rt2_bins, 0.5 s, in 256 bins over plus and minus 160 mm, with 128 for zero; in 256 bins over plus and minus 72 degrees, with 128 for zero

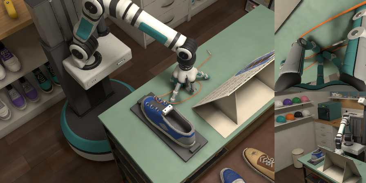R 562 204 0, 0 0 -100, -100 7 0, 12, tips 0 -14 133, 112 -37 129, 9 12 133, -8 12 133, -113 -37 129. Base. Camera 1087 -420 1114, -48 33 -81, 66 75 -8

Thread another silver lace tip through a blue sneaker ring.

0 128 128 128 128 128 128 255 128 135 128 128 128 128 124 122 128 131 122 129 128 128 128 128 128 128
